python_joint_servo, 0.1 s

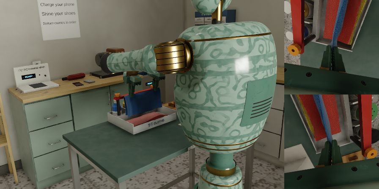R joints 91 19 -98 76 108 -90 -5, 561 -92 201, 16 1 -99, 99 0 16, 4. L joints 86 17 -90 76 104 -98 -1, 558 79 201, 17 1 -99, -99 0 -17, 4. Torso joints 412. Base. Camera -660 855 610, 79 -55 -27, -58 -81 -5
right.servo_j([1.589, 0.334, -1.709, 1.329, 1.888, -1.566, -0.082])
right.gripper.move(0.004)
left.servo_j([1.500, 0.303, -1.568, 1.321, 1.822, -1.707, -0.011])
left.gripper.move(0.004)
torso.move(0.412)
base.move(0.000, 0.000, 0.000)

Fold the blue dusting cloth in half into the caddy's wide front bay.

right.servo_j([1.565, 0.336, -1.708, 1.307, 1.785, -1.505, -0.108])
right.gripper.move(0.000)
left.servo_j([1.477, 0.277, -1.567, 1.283, 1.707, -1.639, -0.036])
left.gripper.move(0.000)
